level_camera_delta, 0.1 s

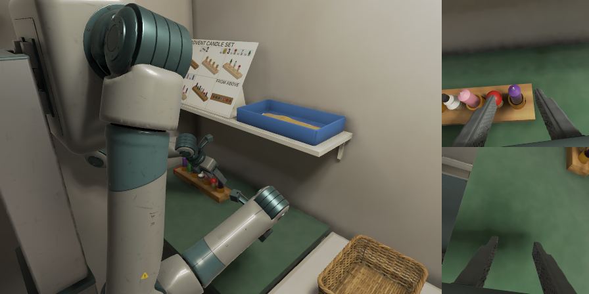R 65 609 649, -18 87 47, 72 -20 66, 59. L -19 599 1016, 42 79 45, 73 0 -68, 66. Base. Camera 705, 0 41 91, 100 0 0

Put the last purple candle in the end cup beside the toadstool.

R500500500 L473478460498496502518 B500500500
